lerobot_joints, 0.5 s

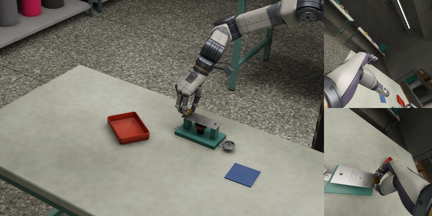R joints -33 55 38 113 40 -71 39, 388 -584 89, -1 0 -100, 78 -62 -1, 18, tips 16 30 124, 24 63 125, 6 64 125, -9 40 58, -21 40 53. L joints 31 17 -9 89 93 -53 30, 634 84 284, -8 -100 0, -99 8 -7, 96, tips 15 12 123, 21 -106 124, 4 -106 125, -13 -107 122, -28 -104 102. Torso joints 722. Base. Camera 1983 -362 1082, -84 -17 -52, -22 97 4
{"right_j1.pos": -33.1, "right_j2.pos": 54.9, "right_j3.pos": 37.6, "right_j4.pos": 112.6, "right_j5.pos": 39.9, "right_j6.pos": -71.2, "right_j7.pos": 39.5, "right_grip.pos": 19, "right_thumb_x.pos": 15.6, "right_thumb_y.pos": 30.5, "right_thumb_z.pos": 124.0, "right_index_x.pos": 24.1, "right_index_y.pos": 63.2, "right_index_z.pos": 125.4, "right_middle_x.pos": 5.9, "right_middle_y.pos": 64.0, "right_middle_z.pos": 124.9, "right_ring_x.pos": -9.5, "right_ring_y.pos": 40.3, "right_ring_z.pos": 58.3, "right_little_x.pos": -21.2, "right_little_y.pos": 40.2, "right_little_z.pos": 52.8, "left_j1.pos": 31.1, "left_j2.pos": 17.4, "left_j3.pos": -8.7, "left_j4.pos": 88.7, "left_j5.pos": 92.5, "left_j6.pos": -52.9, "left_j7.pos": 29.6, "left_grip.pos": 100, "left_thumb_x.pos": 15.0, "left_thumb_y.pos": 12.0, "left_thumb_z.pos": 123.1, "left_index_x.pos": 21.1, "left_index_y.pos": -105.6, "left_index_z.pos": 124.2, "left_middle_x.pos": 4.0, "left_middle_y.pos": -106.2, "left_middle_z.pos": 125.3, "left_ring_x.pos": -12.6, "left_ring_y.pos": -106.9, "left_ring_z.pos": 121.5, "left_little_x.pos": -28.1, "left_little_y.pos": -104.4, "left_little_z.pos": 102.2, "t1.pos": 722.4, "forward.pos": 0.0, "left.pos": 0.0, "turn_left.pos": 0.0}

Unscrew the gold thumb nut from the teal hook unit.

{"right_j1.pos": -39.9, "right_j2.pos": 61.5, "right_j3.pos": 44.0, "right_j4.pos": 95.3, "right_j5.pos": 88.8, "right_j6.pos": -60.8, "right_j7.pos": -35.0, "right_grip.pos": 3, "right_thumb_x.pos": 15.6, "right_thumb_y.pos": 35.4, "right_thumb_z.pos": 122.9, "right_index_x.pos": 23.2, "right_index_y.pos": 58.9, "right_index_z.pos": 124.1, "right_middle_x.pos": 5.9, "right_middle_y.pos": 60.9, "right_middle_z.pos": 123.9, "right_ring_x.pos": -10.6, "right_ring_y.pos": 43.1, "right_ring_z.pos": 56.0, "right_little_x.pos": -21.4, "right_little_y.pos": 41.7, "right_little_z.pos": 51.2, "left_j1.pos": 31.1, "left_j2.pos": 17.4, "left_j3.pos": -8.7, "left_j4.pos": 88.7, "left_j5.pos": 92.5, "left_j6.pos": -52.8, "left_j7.pos": 29.6, "left_grip.pos": 100, "left_thumb_x.pos": 15.0, "left_thumb_y.pos": 12.0, "left_thumb_z.pos": 123.1, "left_index_x.pos": 21.1, "left_index_y.pos": -105.6, "left_index_z.pos": 124.2, "left_middle_x.pos": 4.0, "left_middle_y.pos": -106.2, "left_middle_z.pos": 125.3, "left_ring_x.pos": -12.6, "left_ring_y.pos": -106.9, "left_ring_z.pos": 121.5, "left_little_x.pos": -28.1, "left_little_y.pos": -104.4, "left_little_z.pos": 102.2, "t1.pos": 722.8, "forward.pos": -0.1, "left.pos": 0.1, "turn_left.pos": 0.0}
